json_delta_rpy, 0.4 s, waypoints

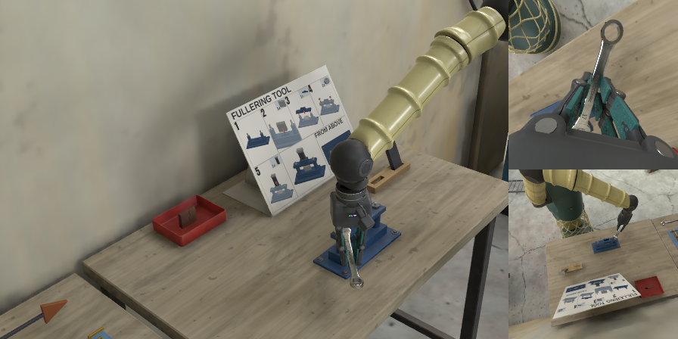R 628 254 106, -1 -1 -100, 86 51 -2, 17. Base. Camera 223 1330 988, 44 -74 -50, -87 -48 -5

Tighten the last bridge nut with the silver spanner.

{"arm": {"position": {"x": 48.5, "y": 17.6, "z": 0.8}, "rotation": {"roll": 1.0, "pitch": -0.9, "yaw": -25.8}, "grip": 0.06}, "base": {"forward": 0.1, "left": 0.0, "turn_left": 0.0}}
